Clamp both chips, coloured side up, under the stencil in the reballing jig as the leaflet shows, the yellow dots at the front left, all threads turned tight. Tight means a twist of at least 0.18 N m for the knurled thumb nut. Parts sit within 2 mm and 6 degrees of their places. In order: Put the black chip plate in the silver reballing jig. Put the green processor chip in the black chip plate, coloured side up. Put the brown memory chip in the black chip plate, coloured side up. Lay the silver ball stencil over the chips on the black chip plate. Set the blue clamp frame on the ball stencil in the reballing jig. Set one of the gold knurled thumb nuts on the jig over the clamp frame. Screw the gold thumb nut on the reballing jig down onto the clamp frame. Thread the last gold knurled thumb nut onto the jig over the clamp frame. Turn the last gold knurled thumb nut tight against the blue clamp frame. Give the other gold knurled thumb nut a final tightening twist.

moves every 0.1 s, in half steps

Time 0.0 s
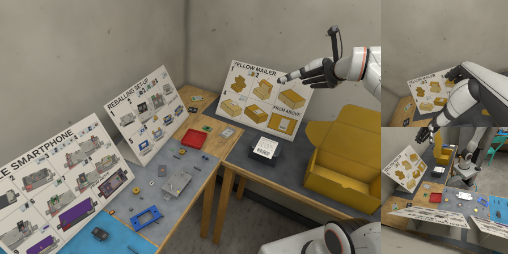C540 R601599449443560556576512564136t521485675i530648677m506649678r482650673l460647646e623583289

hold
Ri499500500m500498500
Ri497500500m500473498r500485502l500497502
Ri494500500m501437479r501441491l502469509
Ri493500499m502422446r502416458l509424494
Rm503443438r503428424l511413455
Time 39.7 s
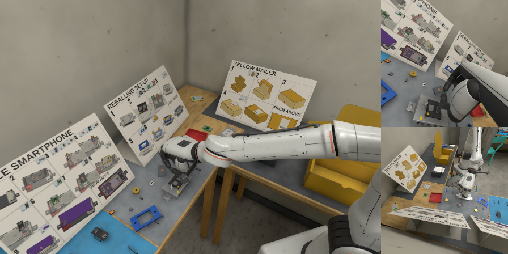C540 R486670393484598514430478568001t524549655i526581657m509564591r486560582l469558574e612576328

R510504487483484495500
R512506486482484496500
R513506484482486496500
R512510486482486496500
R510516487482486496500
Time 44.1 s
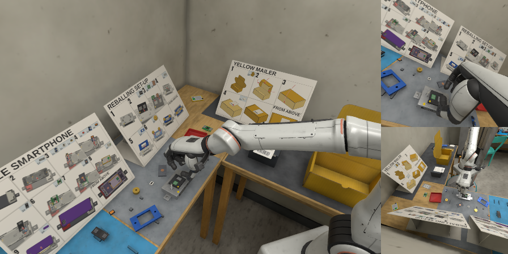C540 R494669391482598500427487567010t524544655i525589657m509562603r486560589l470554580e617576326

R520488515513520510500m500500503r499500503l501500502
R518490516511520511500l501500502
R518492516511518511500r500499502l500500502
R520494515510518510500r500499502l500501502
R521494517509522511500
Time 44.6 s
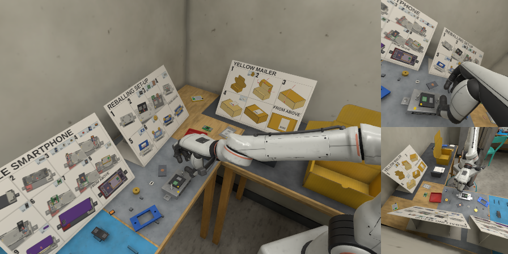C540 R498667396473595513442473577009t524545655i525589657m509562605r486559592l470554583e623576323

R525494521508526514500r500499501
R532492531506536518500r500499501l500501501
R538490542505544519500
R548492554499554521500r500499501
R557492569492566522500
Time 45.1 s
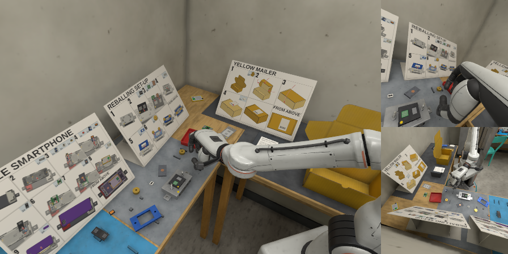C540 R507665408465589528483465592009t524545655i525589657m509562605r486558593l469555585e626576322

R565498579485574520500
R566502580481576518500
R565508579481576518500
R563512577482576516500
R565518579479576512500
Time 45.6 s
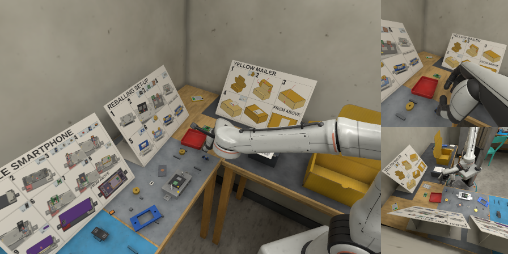C540 R525666430470589535553485584009t524545655i525589657m509562605r486557594l469555585e614576328

R561522577473574508500
R553526573472570499500
R547530570468566492500
R539538559469554486500
R532544546473544485500
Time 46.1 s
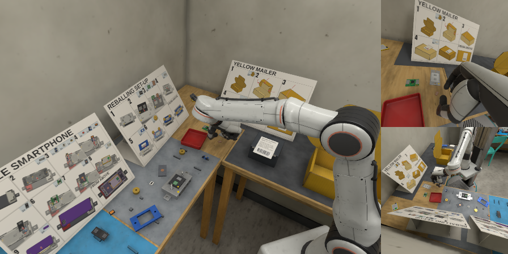C540 R538674448492597521591499542009t524545655i525589657m509562605r486557594l469555585e593584348

R522550531480532488500
R513552520488520491500
R507536509495510497500
hold
R503496498500500500500
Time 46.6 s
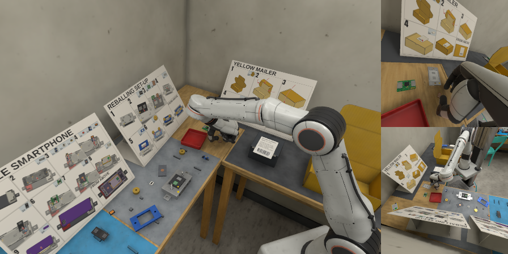C540 R541683452499599514595497530009t524545655i525589657m509562605r486557594l469555585e583592359

hold
hold
hold
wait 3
R501514504501498502500
R500530510
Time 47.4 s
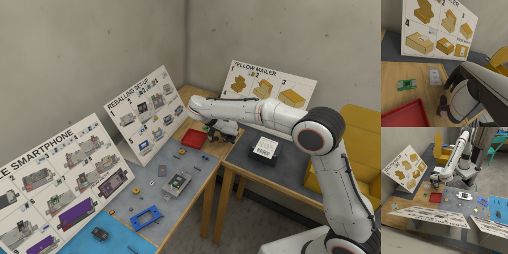C540 R541685452499599514595497530009t524545655i525589657m509562605r486557594l469555585e583592360

R501532507500498500500
R501520504
R503508500
hold
R503500498
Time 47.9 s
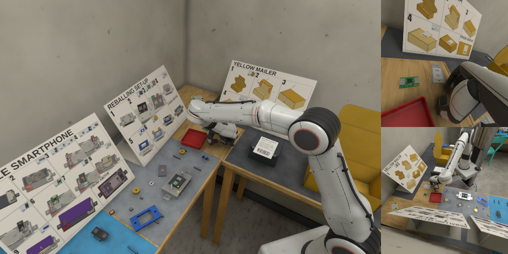C540 R541689453499599514595497531009t524545654i525589657m509562605r486557594l469555585e582594361

hold
Rt500502501i500497500
Rt500504501i501495500
Ri501495500
Rt500503500i501494500
Rt500503500i500495500
Ri500495500
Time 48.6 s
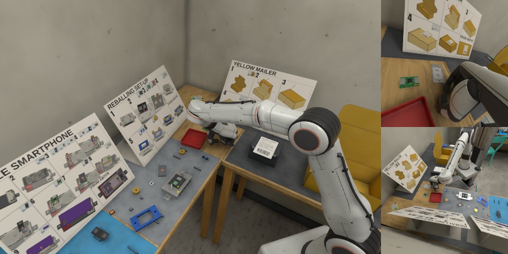C540 R540689453499599514595497531002t524549655i526582658m509562605r486557594l469555585e582594361

Rt500500499i500498498
Rt501502498i501496497m500500496r500500497l501501497
Rm500499495r500500496l501501496
Rt500504499i501495498r500500496
Rm500500495r500500496l501501496
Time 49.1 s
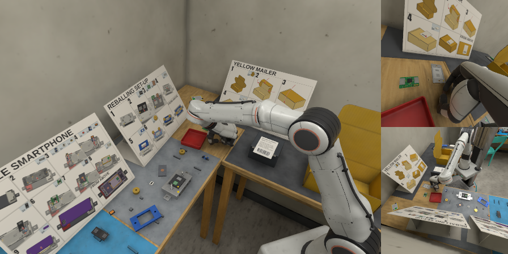C540 R541689453499599514595497531002t525548654i526582657m509561601r486557591l470556581e582594361

Rm500500495r500500496
Rr500501496l501501497
R502498499m500500496r500501496l500501497
R502488499
R502474499501498502500m500501497r500501497l500501497
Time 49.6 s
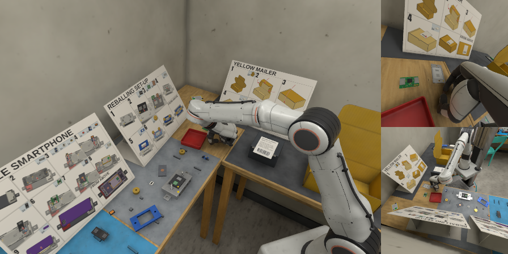C540 R541689453499599514595497531002t524548655i526581657m509561594r486558584l470558576e582593361

R499452493501494504500
R496438485502486509500m500502498r500502498
R490438475505474516500
R484448467509464524500
R479458458512458529500
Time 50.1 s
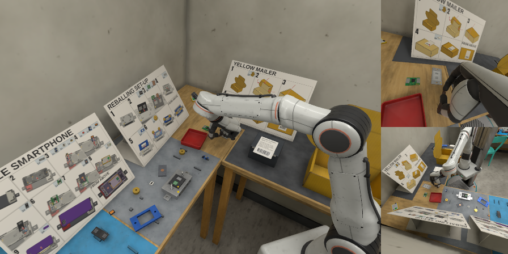C540 R537675449485597516588506548003t524548655i526581657m509563592r486560582l470559574e593584350

R474464451515452529500
R468468444519446524500
R463472440522440518500
R453476430524432511500
R449478426526430500500
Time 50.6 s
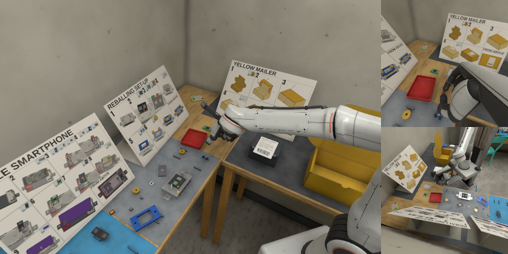C540 R527667436460590517554508584003t524548655i526581657m509563592r486560582l470559574e615576329

R447484427526430495500
R446490428525430493500
R446494428525428493500
R446498428523430494500
R453502437519438495500
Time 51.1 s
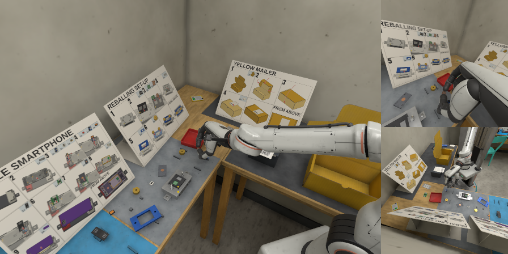C540 R512664415456589511492484598003t524548655i526581657m509563592r486560582l470559574e626576320

R459504448514446492500
R469504464510460490500
R476504476505472491500
R481504479504476492500
R482504481501478492500
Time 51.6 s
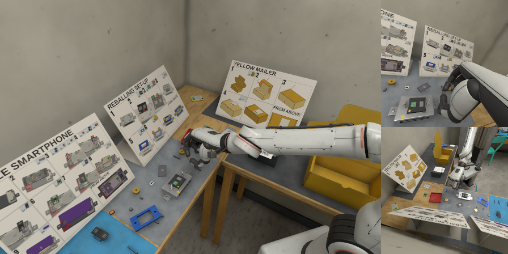C540 R503666404462592505453476585003t524548655i526581657m509563592r486560582l470559574e625576321

R482504481500480490500
R481506479499478488500
R480508478499474486500
R476510473499470483500
R472518471497468480500
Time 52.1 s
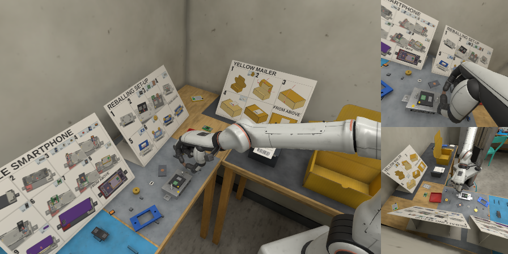C540 R498668397475597498431484570003t524548655i526581657m509563592r486560582l470559574e620576324

R470526468494464477500
R479538476494472482500
R487546487495484491500
R499534496
R502512499
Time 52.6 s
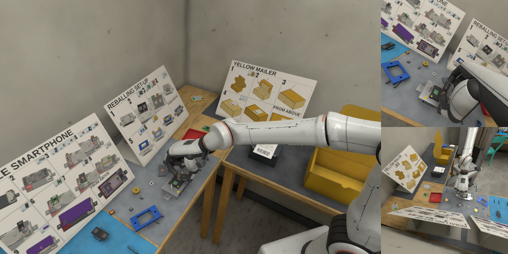C540 R493678392490599491417497555003t524548655i526581657m509563592r486560582l470559574e610577331

R503500500
hold
hold
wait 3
R500508503496502495500
R499516506495502491500
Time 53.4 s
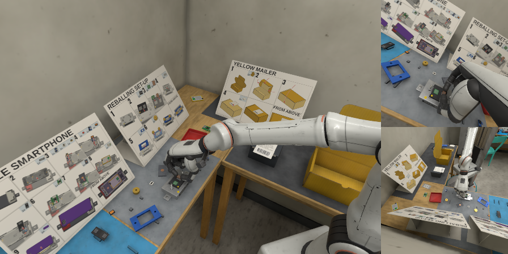C540 R493679392490599490417498556003t524548655i526581657m509563592r486560582l470559574e609577332

R499516506
R501510502499502498500
hold
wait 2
R503498498
hold
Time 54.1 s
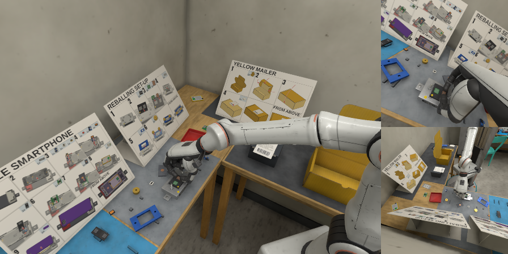C540 R493681392493599488418501557003t524548655i526581657m509563592r486560582l470559574e607577333

hold
hold
Rt501502499i500498499
Rt499500500i500499500
Rt500499500i500501500
Rt500498500i500502500
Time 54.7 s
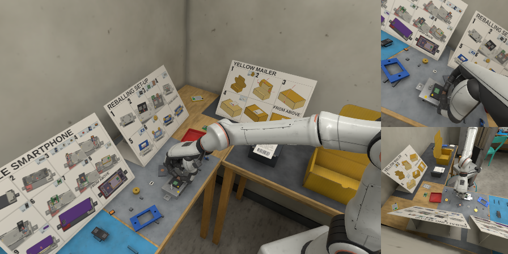C540 R493681392493599488418501557003t524548655i526581657m509563592r486560582l470559574e607577333

Rt500497500i500503500
Rt500497500i500503500
hold
Rt500498500
Rt500499500
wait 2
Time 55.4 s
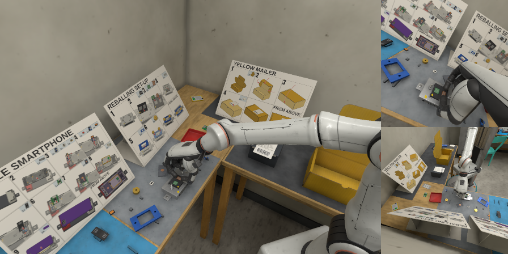C540 R493681392493599488418501557009t524544655i526585657m509563592r486560582l470559574e607577333

R504470502t500498500i499503500m500500501r500500501l500500501
R507444505501500502500t500493500i498510500m500499506r500500504l500500503
R519440518504500512500t499487502i498515500m500500508r499500505l500500505
R531458529507502522500i498514500m499500509r499500505l501497507
R536472533510504525500t499494500m499499507
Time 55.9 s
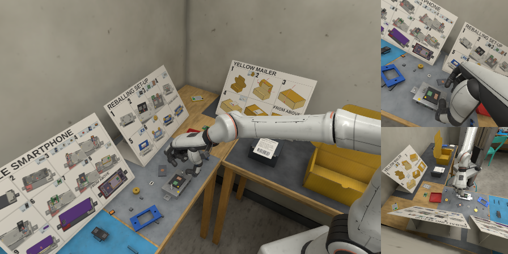C540 R495671395487599491418495557023t523535656i524596657m509563598r486560586l469558578e614576329

R533480532510504523500m500499505r500500503l500499503
R532488531508502519500t500500499m500499503r500500503l500500503
R529492531508502517500m500500502
R528492529510504515500r500499502
R528492529508504514500l501499501
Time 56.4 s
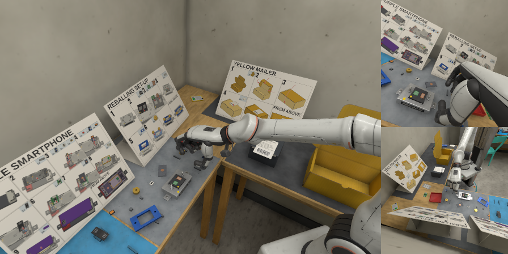C540 R503667405467594500423473558029t523531655i523602657m509562605r486560591l469556584e621576324

R530494532508502514500r500499501
R535494538508502514500r500499501
R549492556513506513500r500499501
R560492573513506510500r500499501
R570496585512506506500r500499501
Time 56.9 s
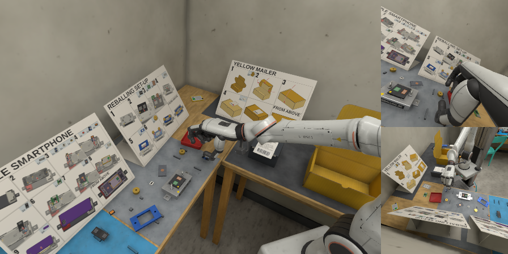C540 R514665419456589511429458557029t523531655i523602657m509562605r486558593l470555585e622576322

R571498594510506500500
R573502596509506498500
R574506594508506497500
R575510596505506493500
R570512592501506489500
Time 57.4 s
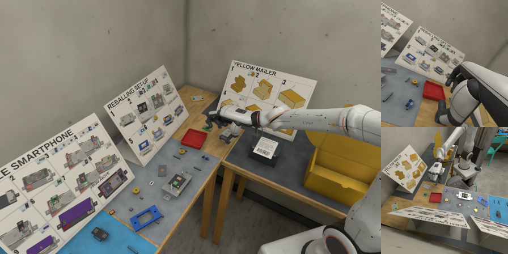C540 R534666445458589519431455557029t523531655i523602657m509562605r486557594l470555585e617576332

R560516585493504485500
R549518576487504480500
R541520562481502476500
R535520554479500476500
R530524551477500477500
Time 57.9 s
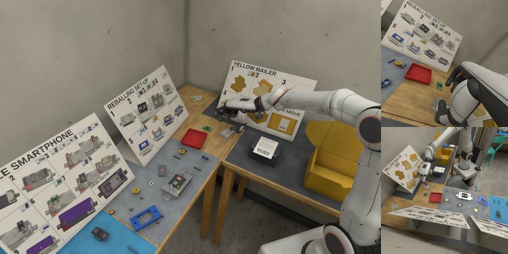C540 R548672465475597506426477563029t523531655i523602657m509562605r486557594l470555585e614580351

R527530545477500477500
R522538534482500481500
R516540523489500489500
R509526508495500494500
hold
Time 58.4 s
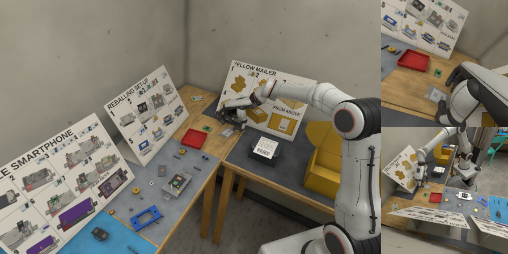C540 R554682472489599490424498565029t523531655i523602657m509562605r486557594l470555585e611587366

R500496497
hold
hold
hold
R499498498
hold
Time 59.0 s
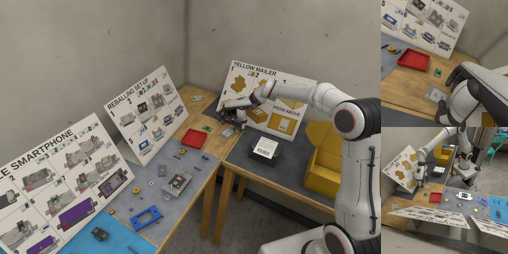C540 R553682472489599491424498565029t523531655i523602657m509562605r486557594l470555585e611586365

R500498497
hold
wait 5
R499518496
R498538491501502502500
R498540491
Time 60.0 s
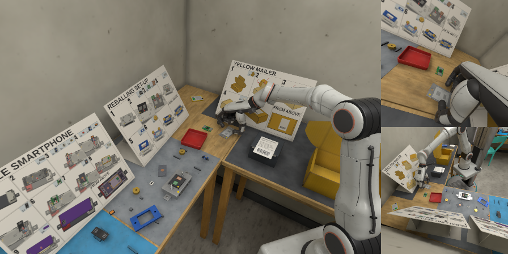C540 R553686472489599491424497565029t523531655i523602657m509562605r486557594l470555585e610587366

R501528494
R500514497
hold
hold
R502502499t501507500i501495499
hold
